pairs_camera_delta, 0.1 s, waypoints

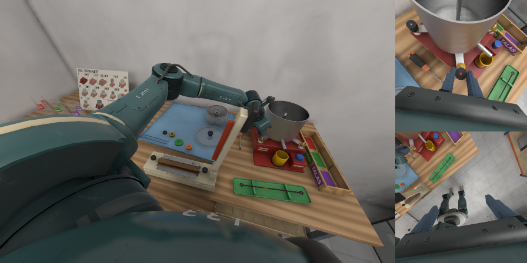R 365 -13 67, 0 73 68, 77 43 -46, 110. L 299 -2 621, 51 51 69, 29 65 -70, 26. Base. Head 39 43. Camera 1423, 0 -73 -68

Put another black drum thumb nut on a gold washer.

R: position x=+0 y=+1 z=+0 | L: position x=+20 y=+4 z=+10 grip=-26 | base forward=+0 left=+0 turn_left=+0.0 | head pan=+1.0 tilt=-0.1
